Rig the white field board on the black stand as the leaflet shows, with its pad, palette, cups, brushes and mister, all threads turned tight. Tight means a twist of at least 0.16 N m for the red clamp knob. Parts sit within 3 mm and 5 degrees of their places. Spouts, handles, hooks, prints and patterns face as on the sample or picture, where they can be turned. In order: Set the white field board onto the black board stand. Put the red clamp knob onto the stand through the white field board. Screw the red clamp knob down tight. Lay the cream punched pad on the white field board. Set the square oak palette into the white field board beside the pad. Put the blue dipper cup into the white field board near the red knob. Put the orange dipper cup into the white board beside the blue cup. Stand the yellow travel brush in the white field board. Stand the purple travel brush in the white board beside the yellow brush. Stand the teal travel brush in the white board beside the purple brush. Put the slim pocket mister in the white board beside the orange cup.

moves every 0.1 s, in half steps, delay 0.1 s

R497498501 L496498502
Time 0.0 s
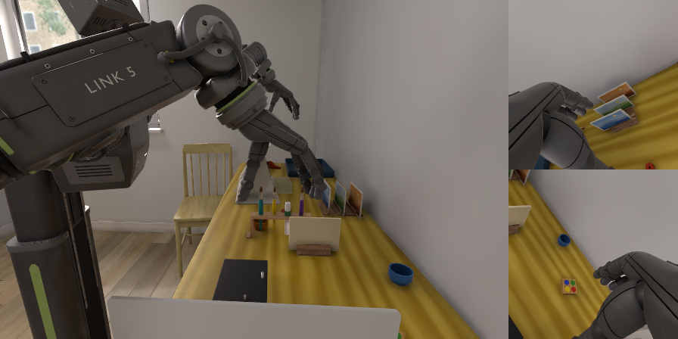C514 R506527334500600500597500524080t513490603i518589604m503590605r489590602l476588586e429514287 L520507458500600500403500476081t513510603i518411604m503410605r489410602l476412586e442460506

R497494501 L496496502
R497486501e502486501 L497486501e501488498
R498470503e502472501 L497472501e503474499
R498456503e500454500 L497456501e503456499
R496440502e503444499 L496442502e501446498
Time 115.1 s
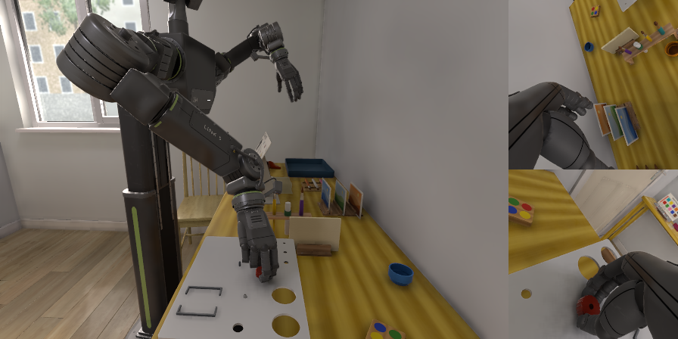C514 R502574354500600500528500404017t510524604i521553605m504555605r492534549l482533544e442482352 L526489487515588545459464584081t513510603i518411604m503410605r489410602l476412586e507425560

R500498500500550500500r500501499e537510510
R497498501499552502500l500501499
R496498499499552502500e541500511
R496498499500544500500t516541476m502478489r500501499
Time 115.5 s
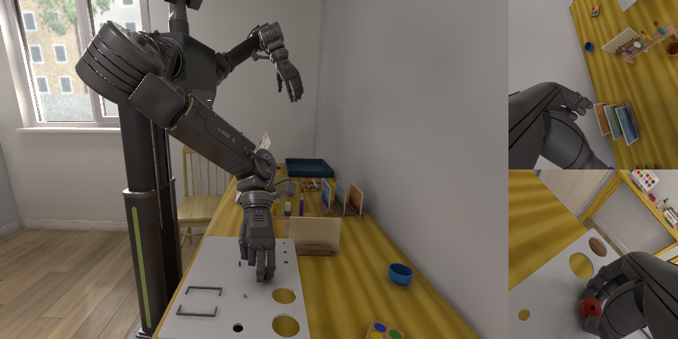C514 R502574354500600500501500400016t504525604i520551604m502555605r492535548l482535543e447483353 L526489487515588545459464584081t513510603i518411604m503410605r489410602l476412586e507425560

R496496499500528500500
Rt519540476i497481491
hold
hold
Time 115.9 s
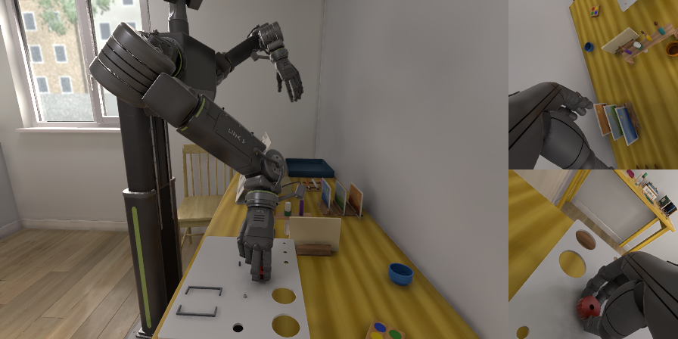C514 R502574354500600500483500402014t503526603i520552605m502554605r492536547l482535543e451484354 L526489487515588545459464584081t513510603i518411604m503410605r489410602l476412586e507425560

hold
R499494502t516533484i496485493m502484492
R499492502t506512497i498495498m501495498
R499492502t500499500i500501500m499500500e507490500
Ri500501500m498501500e507490500
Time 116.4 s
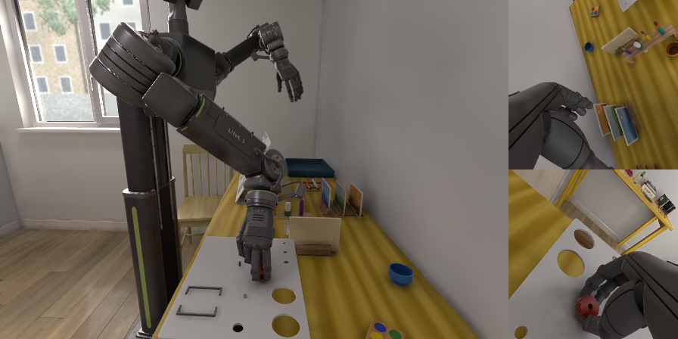C514 R502574354500600500482500402016t504524604i522553605m503554605r492536547l482535543e451483354 L526489487515588545459464584081t513510603i518411604m503410605r489410602l476412586e507425560

Rt500499500i500501500m499501500
Rt501499500i500502500m500502500
Rt502495500i500506500m500505500r500499501l500500501
Rt506492500i499508500m501507500l500499503
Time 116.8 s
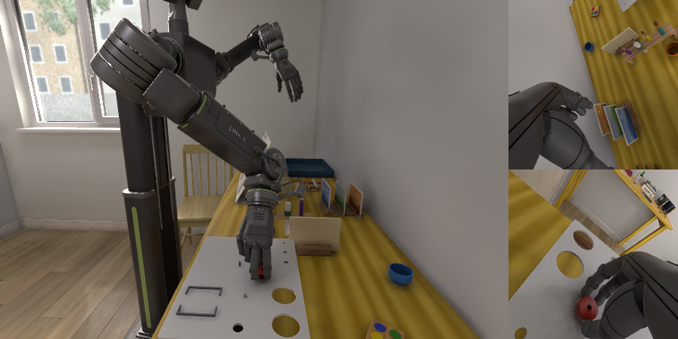C514 R502573354500600500482500402021t504522604i522555605m502557605r492536547l482535543e451482354 L526489487515588545459464584081t513510603i518411604m503410605r489410602l476412586e507425560

Rt506495500i498505500m502505500r500498505
Rt505499501i498501501m503500500r500499504l501499504
R499492502t503500501i499501501m502501500l500500503
R499482502r500500502e506486499
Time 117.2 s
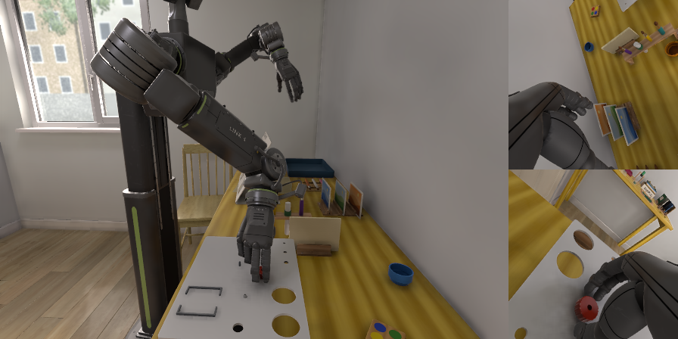C514 R502573354500600500482500402032t511516604i520561605m505561605r492534551l482534547e452482354 L526489487515588545459464584081t513510603i518411604m503410605r489410602l476412586e507425560

R499462502l500500501e503466495
R498440503t501500500r500500502l500500501e509440494
R496430502r500500503l501499502e504434493
R496434502e503440495
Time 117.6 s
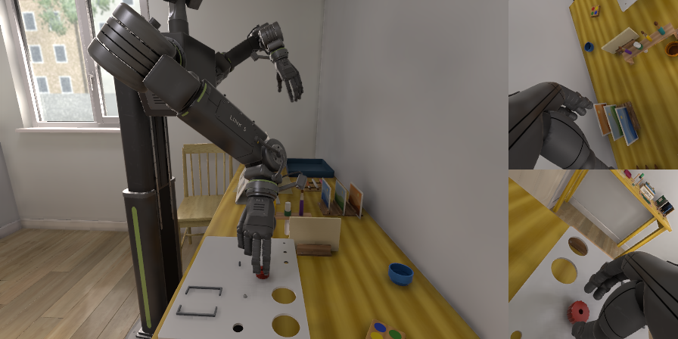C514 R502567354500600500482500402034t512516605i520562606m505563605r492534554l482534549e452478353 L526489487515588545459464584081t513510603i518411604m503410605r489410602l476412586e507425560

R494452501e504454498
R497472501e503474499
hold
hold
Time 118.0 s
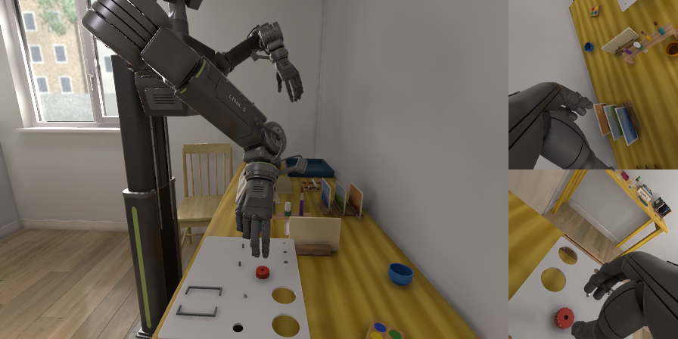C514 R501560354500600500482500402034t512516605i520562606m505563605r492534556l482533550e452469352 L526489487515588545459464584081t513510603i518411604m503410605r489410602l476412586e507425560

hold
hold
B498501506
B493503521
B487505537
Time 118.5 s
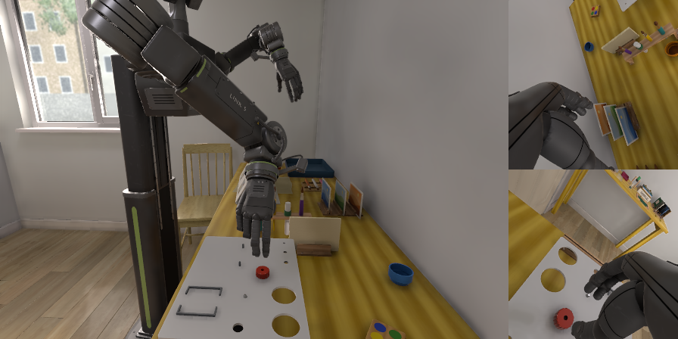C514 R502560354500600500482500402034t512516605i520562606m505563605r492534556l482533550e452469353 L526489487515588545459464584081t513510603i518411604m503410605r489410602l476412586e506425561

B485506545
B486505540
B492503524
hold
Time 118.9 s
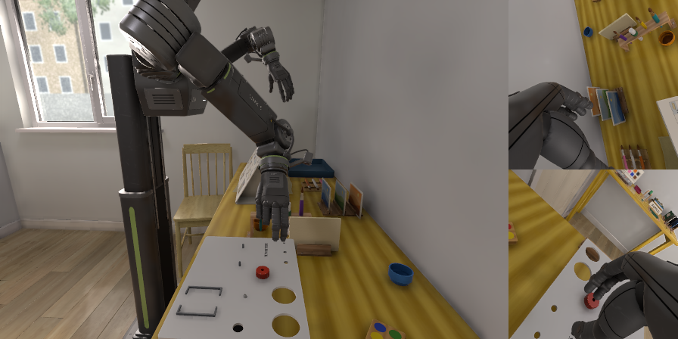C514 R511559368500600500494500400034t512516605i520562606m505563605r492534556l482533550e462469360 L519489503510588546449464578081t513510603i518411604m503410605r489410602l476412586e491425573

hold
hold
hold
hold
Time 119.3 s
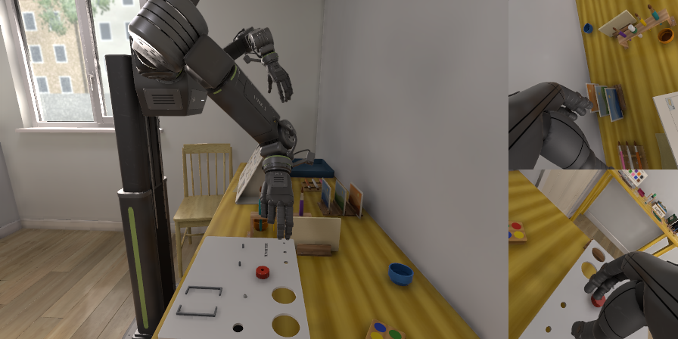C514 R513560368500600500495500400034t512516605i520562606m505563605r492534556l482533550e463469361 L519489503509588547448464578081t513510603i518411604m503410605r489410602l476412586e490425574

hold
hold
hold
R502500501t500501500i500498500
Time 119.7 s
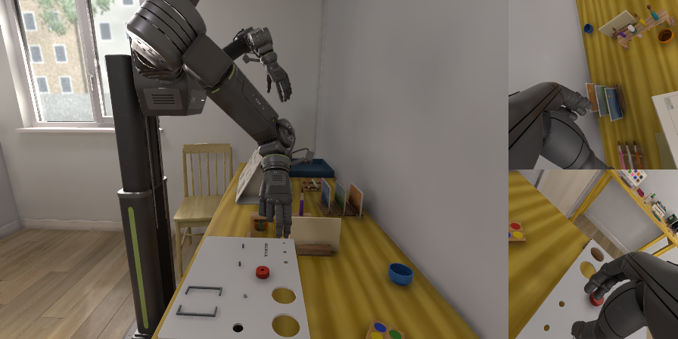C514 R512559369500600500495500400034t512516605i520562606m505563605r492534556l482533550e463469361 L518489504509588547448464578081t513510603i518411604m503410605r489410602l476412586e490425574

R507498512t500502500m500499500
R515498527503500499500t501511498i499494499m500495499r500500499l500500499
R532498553506500499500t500503500i500498500m500498500r499500500l500500499
R549500574510500499500t500505499i500497499m500498499
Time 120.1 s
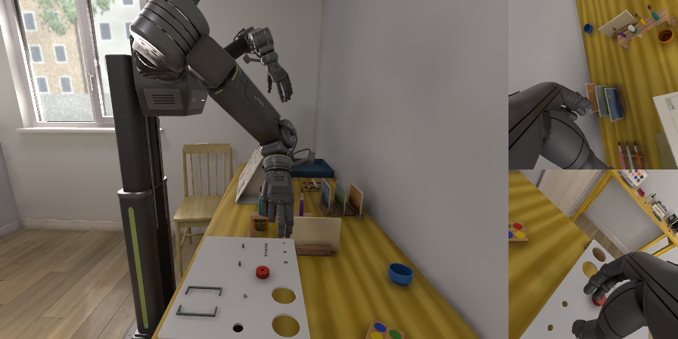C514 R513559370500600501495501400028t513520604i520559606m505561605r492534555l482533550e464469362 L519489504509588547448464578081t513510603i518411604m503410605r489410602l476412586e490425574

R563502593513502499500t500497501i500501500m500499501l500500501
R571504606514502500500e586508558
R575508611516502498500e588512566
R575510614516500498500t500499500e586512573
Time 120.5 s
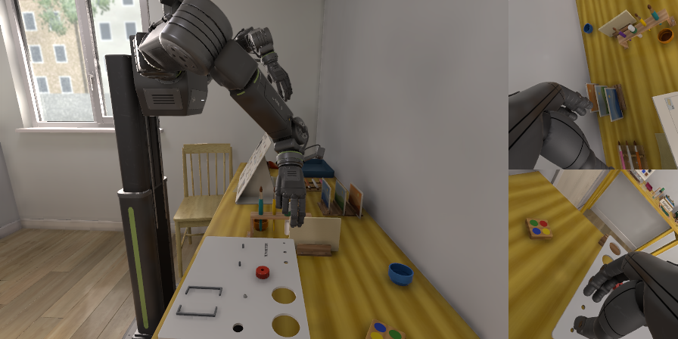C514 R522560383500600506494506400025t513521605i520558605m505559606r491534555l482533550e475470368 L519489504509588547448464578081t513510603i518411604m503410605r489410602l476412586e490425574

R572516608514500497500e581506576
R566518600513500499500e576508580
R553516582511500498500
R537512559508500498500
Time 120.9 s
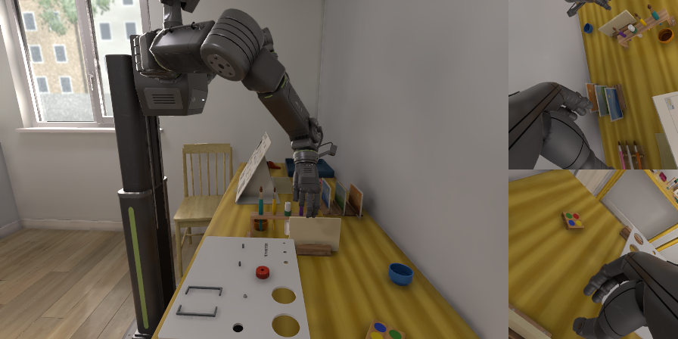C514 R534563401500599514494514401026t513520605i519558605m505559606r491534556l482533550e488471380 L519489504509588547448464578081t513510603i518411604m503410605r489410602l476412586e490425574

R520508535
hold
R503500507
hold
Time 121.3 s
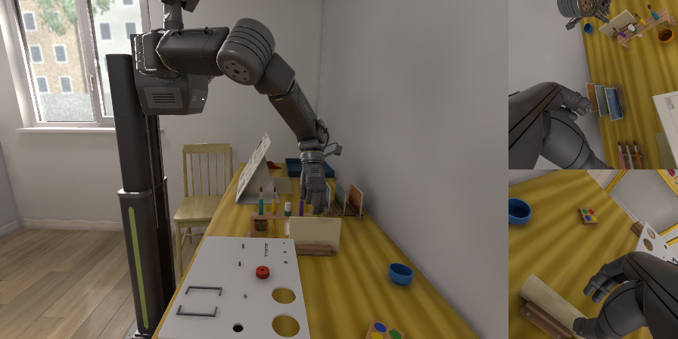C514 R539564408501598517494517402026t513520605i519558605m505559606r491534556l482533550e493473385 L519489504509588547448464578081t513510603i518411604m503410605r489410602l476412586e490425574

hold
hold
R497508501
R496520499t500503500i500498500m500496500
R496538499t500506500i500495500m500494500
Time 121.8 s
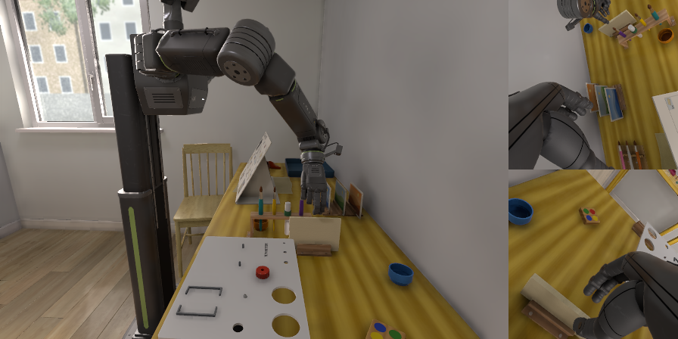C514 R540565409501598518494518402026t513520605i519558605m505559606r491534556l482533550e493473386 L519489504509588547448464578081t513510603i518411604m503410605r489410602l476412586e490425574

R496550499m500494499
R497548501t500505500i500495500m500494499
R497540501t500505500i500495500m500494500
Rt500505500i500495500
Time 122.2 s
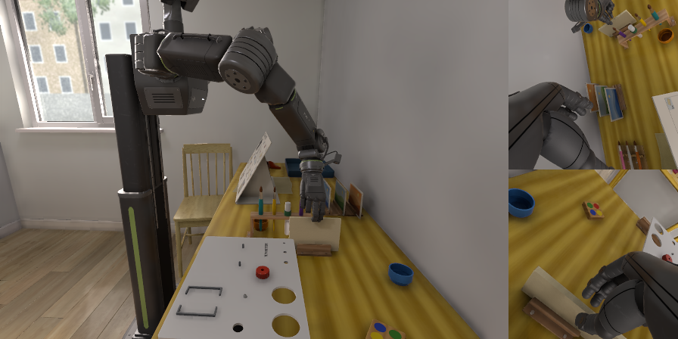C514 R539572408501598518494518402014t513526605i520553605m505552605r491534556l482533550e493478388 L519489504509588547448464578081t513510603i518411604m503410605r489410602l476412586e490425574

Rt500505500i500495500m500495500
R497502501t500505500i500495500m500495500
Rt500501500i500495500m500499500
Rt500503499m500498499
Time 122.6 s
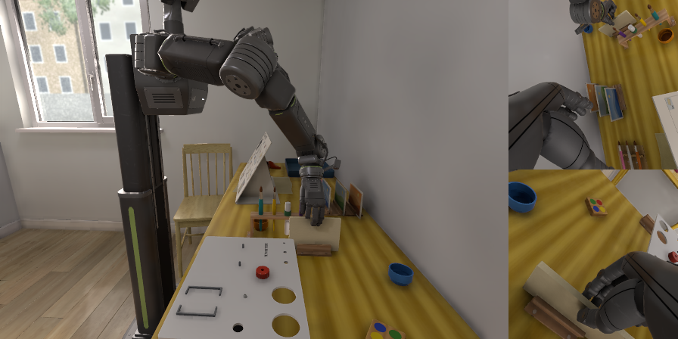C514 R539575408501598518494518402004t513530605i520547606m505547606r491534556l482533550e494480388 L519489504509588547448464578081t513510603i518411604m503410605r489410602l476412586e490425574

Rt500509497i500497499m500496498r501500499l500500499
Rt501515495i499496498m500494497r500500497l500500498
Rt502518493i498494496m500492496l501500498
Rl501500498
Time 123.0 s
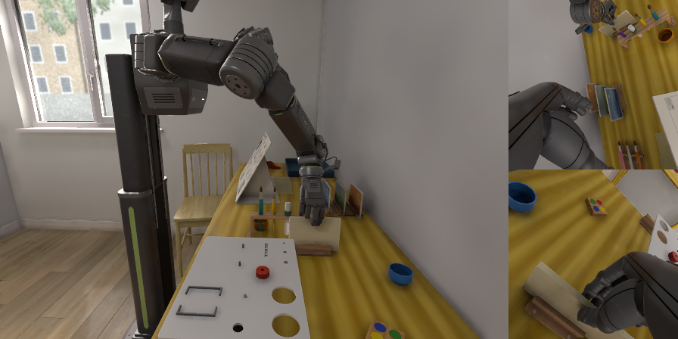C514 R539575408501598518494518402002t513531605i520546606m505546605r491534554l482533549e494480388 L519489504509588547448464578081t513510603i518411604m503410605r489410602l476412586e490425574

Ri499493497r500500498l501501498
Rt501516494r500500498
Rr500500498l500500498
Re493516493
R499498502m498492496r500500498l500500498e490524491
R497490501e491514489
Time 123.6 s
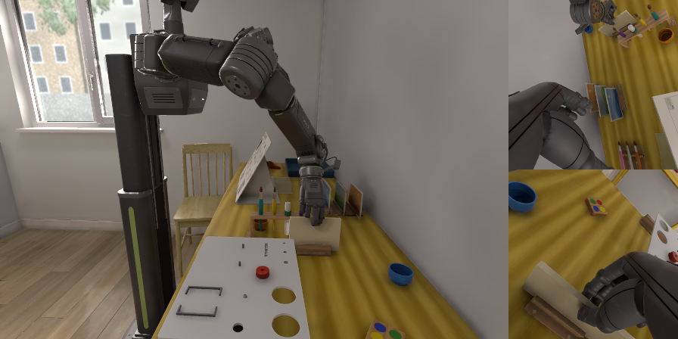C514 R539575408501598518494518402002t513531605i521546605m506546605r491534551l482533546e493480388 L519489504509588547448464578081t513510603i518411604m503410605r489410602l476412586e490425574

R497476501r500501498l500501498e497494493
R497454501501502498500e495480487
R497436498504502498500e485470473
R491424496512502493500t502516494r500501499l500501499
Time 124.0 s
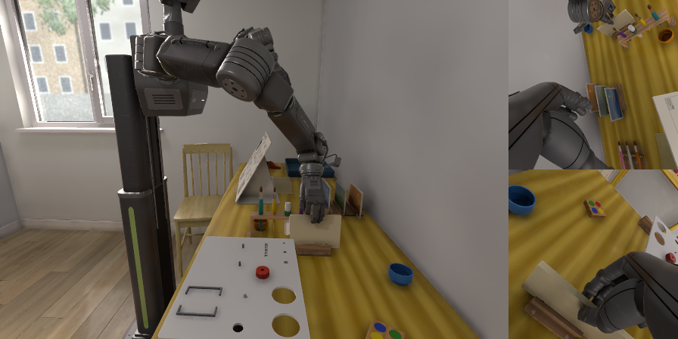C514 R539572408501598518494518402002t513531605i521546605m505546605r492535548l482534544e492480386 L519489504509588547448464578081t513510603i518411604m503410605r489410602l476412586e490425574

R488418492521502487500
R482416488531504482500
R478416485539506478500
R474418485543506476500
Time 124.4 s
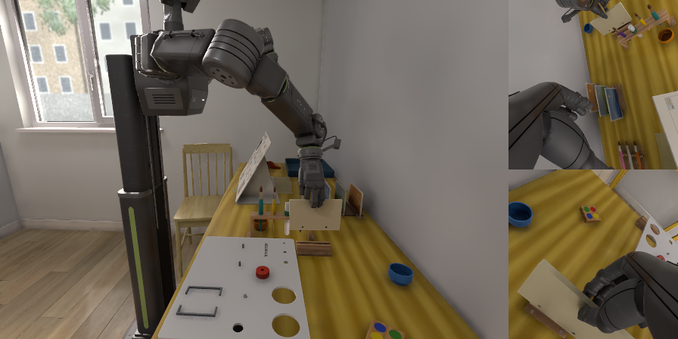C514 R538560408507596526494527404002t513532605i521546605m505546605r492535548l481535543e485474377 L519489504509588547448464578081t513510603i518411604m503410605r489410602l476412586e490425574

R471422483544506474500
R466426479544506474500
R456432475544506474500
R450438471543506476500
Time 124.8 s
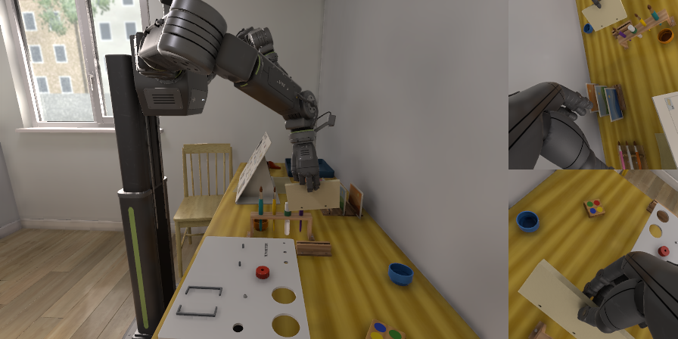C514 R534547405521585548496549413002t513532605i521546605m505546605r492535548l481535543e469470364 L519489504509588547448464578081t513510603i518411604m503410605r489410602l476412586e490425574

R444442469544506474500
R440448467544506474500
R437454465544506474500
R434462463546506475500
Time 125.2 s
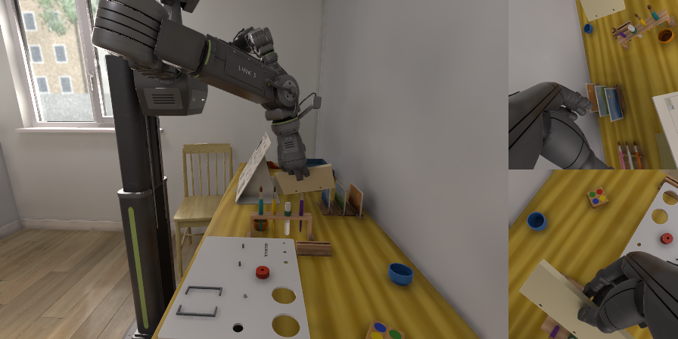C514 R527537401534568565501569428002t513532605i521546605m505546605r492535548l481535543e447469356 L519489504509588547448464578081t513510603i518411604m503410605r489410602l476412586e490425574

R431470463546506475500
R428478461546506475500e369506508
R426482460543508476500
R426486460540512476500
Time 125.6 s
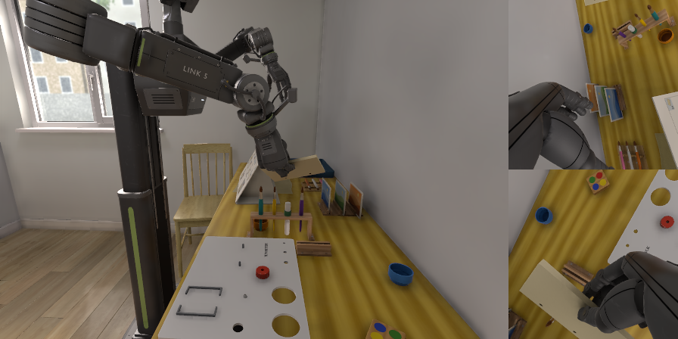C514 R516531395543545578510584447002t513532605i521546605m505546605r492535548l481535543e425469354 L519489504509588547448464578081t513510603i518411604m503410605r489410602l476412586e490425574

R423492460535518480500i497492497r500501499
R422500462528526487500
R421506464522536496500
R423512465518542502500e407502541
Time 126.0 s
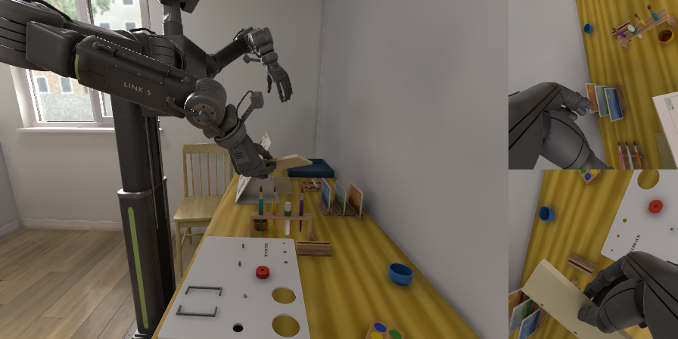C514 R505529388555523581516592463002t513532605i519547605m505546605r492536547l481535543e406471358 L519489504509588547448464578081t513510603i518411604m503410605r489410602l476412586e490425574

R421516466516546506500e412498545
R426522467514546505500e420490543
R426530470514548507500e432484541
R432538471514548507500
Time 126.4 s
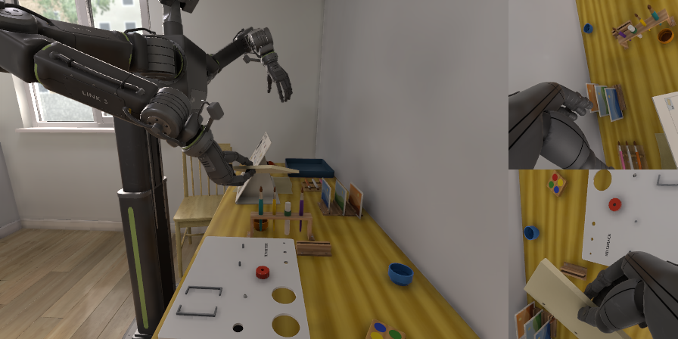C514 R493532382572517567506595470002t513532605i519547605m505546605r492536547l481535543e392470365 L519489504509588547448464578081t513510603i518411604m503410605r489410602l476412586e490425574

R436546474514548507500
R439550476514548507500
R441554477514548507500
R446558480512548508500
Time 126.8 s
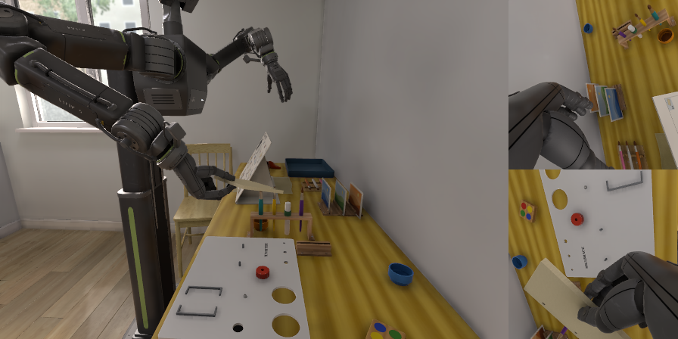C514 R483538376587515547495597477002t513532605i519547605m505546605r492536547l481535543e384468370 L519489504509588547448464578081t513510603i518411604m503410605r489410602l476412586e490425574

R453564483512548508500
R463570490514548507500
R470574494514548507500e612472438
R475576498514548507500e614494442
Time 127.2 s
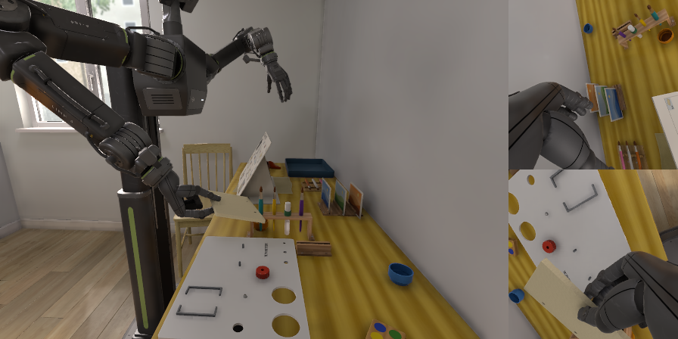C514 R476548373596516523487598487002t513532605i519547605m505546605r492536547l481535543e389462367 L518489504509588547448464578081t513510603i518411604m503410605r489410602l476412586e490425574

R476574496512544508500e607514452
R481560497508538506500e586524466
R484542499506528506500e565524479
R488524499
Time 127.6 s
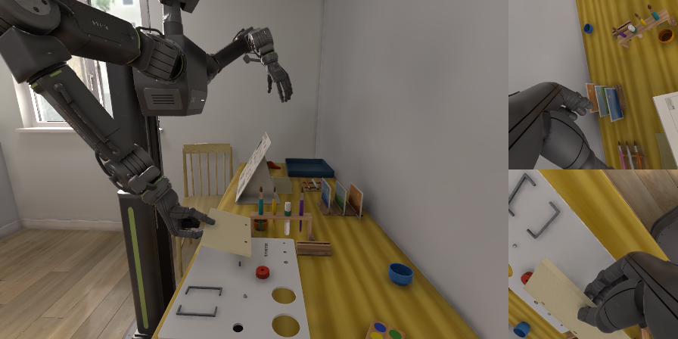C514 R473560371598519501481598499002t513532605i519547605m505546605r492536547l481535543e406463358 L519489504509588547448464578081t513510603i518411604m503410605r489410602l476412586e490425574

hold
hold
R499500502t501515495m500493497
hold
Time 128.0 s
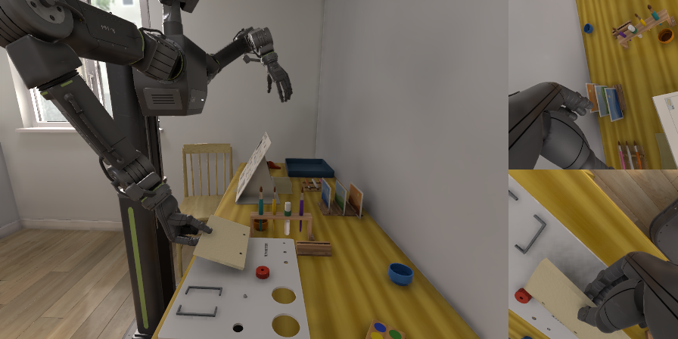C514 R472564371598521494479598501002t513532605i519547605m505546605r492536547l481535543e411464357 L519489504509588547448464578081t513510603i518411604m503410605r489410602l476412586e490425574

hold
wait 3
R501498503
hold
hold
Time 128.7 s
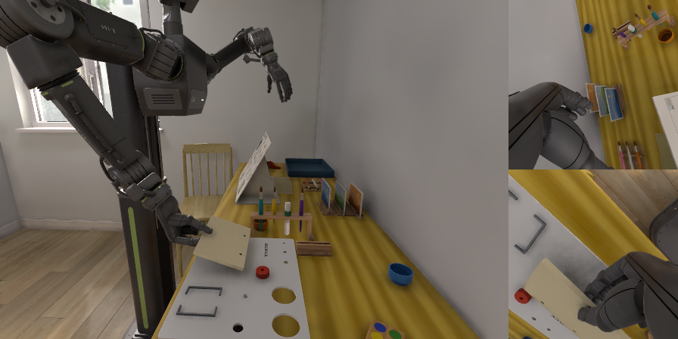C514 R472564371598521494479598501002t513532605i519547605m505546606r492536547l481535543e411464357 L519489504509588547448464578081t513510603i518411604m503410605r489410602l476412586e490425574

hold
R497504505495500497500
R495510504491498496500
R492516504489498495500t500515494e534518492
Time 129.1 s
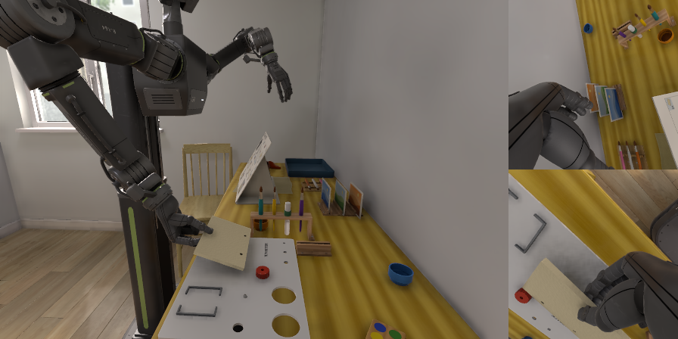C514 R472564371598520494480598500002t513532605i519547605m505546606r492536547l481535543e411465357 L519489504509588547448464578081t513510603i518411604m503410605r489410602l476412586e490425574

R493520503489496498500e540520491
R495520504e537518491
R496518502496500502500e529512493
R498512503501502513500e512502496
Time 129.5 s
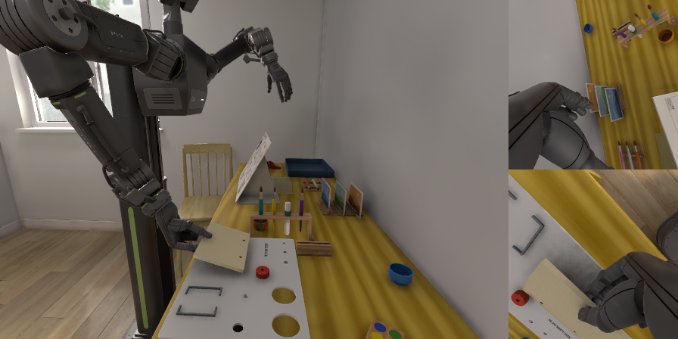C514 R472567371598518495481598495002t513532605i519547605m505546606r492536547l481535543e417467355 L519489504509588547448464578081t513510603i518411604m503410605r489410602l476412586e490425574

R499506502503504524500e503486499 Le499500502
R499500502505504535500
R501496503509504540500
R501494503508502534500
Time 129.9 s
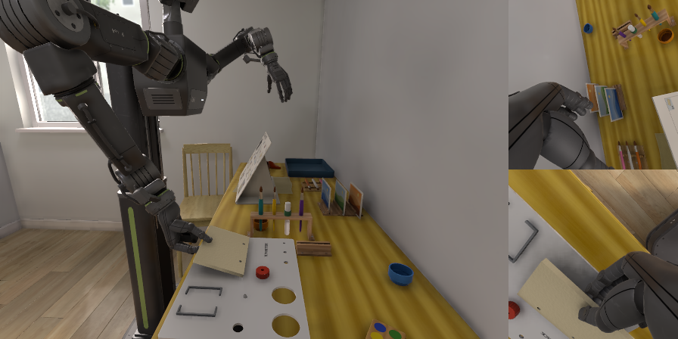C514 R471569371595531493468595497002t512532604i519547605m505546606r492536547l481535543e418466355 L519489504509588547448464578081t513510603i518411604m503410605r489410602l476412586e490425574

R502494504507502526500
R500494500505502518500t501514495m499491495e520480499
R499494497504502515500e538476497
R500496500503502514500e557472495
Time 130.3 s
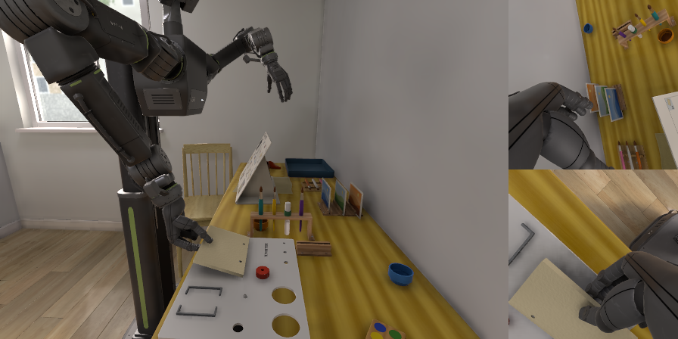C514 R472569371589545494455589500001t512533604i519547606m505547606r492536547l481535543e418462355 L518489504509588547448464578081t513510603i518411604m503410605r489410602l476412586e490425574

R498496499503502514500e572472498
R499498502503502514500e582472500
R499500502504502515500e594468503
R499500504505500518500e607466509
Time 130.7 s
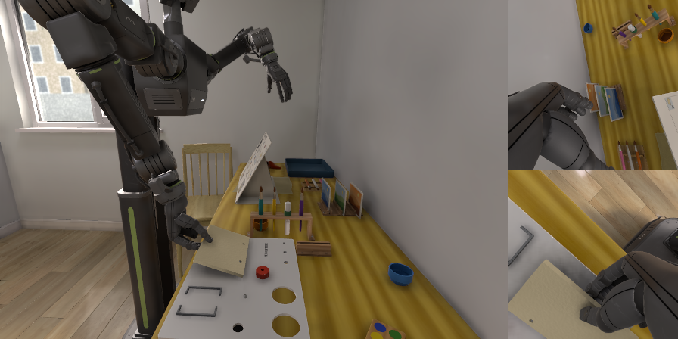C514 R472569370585552493448585502001t511533604i519547606m504547606r492536547l481535543e428458355 L519489504509588547448464578081t513510603i518411604m503410605r489410602l476412586e490425574

R501502506503500517500
Re559488509
hold
R499498504502500501500
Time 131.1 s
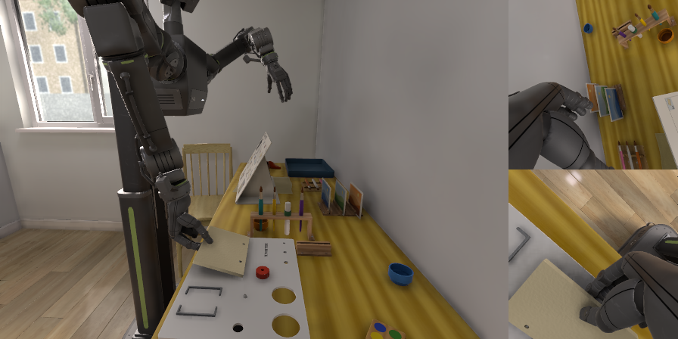C514 R472569371580559494441581504001t512533604i519547606m504547606r492536547l481535543e441454356 L519489504509588547448464578081t513510603i518411604m503410605r489410602l476412586e490425574

hold
hold
Rt502511496
R499498502497498501500t501505499i500496499m500496498e515498503
Rt500499500i500501500m500501500e515498503
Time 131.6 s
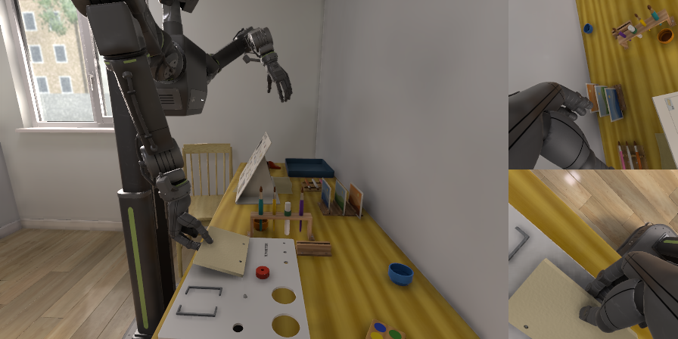C514 R472569371580559495441580504001t512533604i519547606m504547606r492536547l481535543e443453356 L518489504509588547448464578081t513510603i518411604m503410605r489410602l476412586e490425574

R499498502500500500500
Rt500498500i499501500m500501500e511496502
Rt500498500i499502500m500502500
Rt500496500i500504500m500504500e517498504
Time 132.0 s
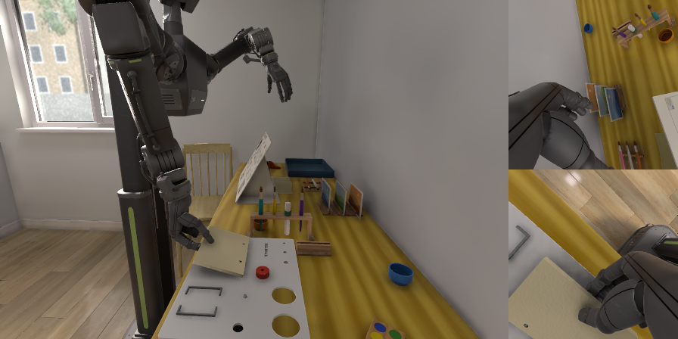C514 R472569371580559495441580504006t512531604i519549606m504549607r492536547l481535543e445453357 L519489504509588547448464578081t513510603i518411604m503410605r489410602l476412586e490425574

R496500502
R493502503
R493504503
R489506502
